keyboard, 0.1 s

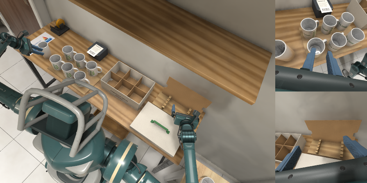R 351 851 400, 20 47 86, 97 0 -23, 110. L -543 934 816, 61 73 30, 44 0 -90, 28. Base. Camera 1149, 9 86 50, 99 -11 0

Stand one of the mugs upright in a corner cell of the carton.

B -2 -8 0.3
